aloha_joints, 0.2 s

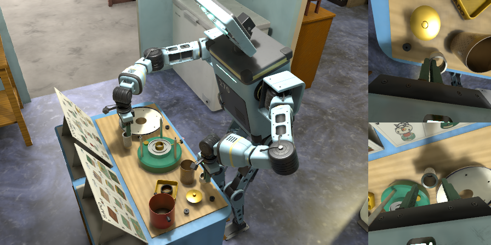R joints 101 19 -90 64 86 -85 46, 598 -138 129, 0 0 -100, -1 -100 0, 60. L joints 106 60 -110 125 -104 73 -113, 370 270 79, 0 0 -100, 0 -100 0, 5. Torso joints 472. Base. Camera 937 1118 1247, -36 -68 -64, -89 45 2
[1.849, 1.048, -1.926, 2.177, -1.813, 1.270, -1.973, 0.05, 1.768, 0.336, -1.576, 1.117, 1.496, -1.485, 0.796, 0.54, 0.472, 0.000, 0.000, 0.000]

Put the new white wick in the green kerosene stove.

[1.951, 1.046, -1.891, 2.207, -1.699, 1.345, -1.973, 0.06, 1.766, 0.334, -1.577, 1.114, 1.496, -1.484, 0.794, 0.54, 0.473, 0.000, 0.000, 0.000]
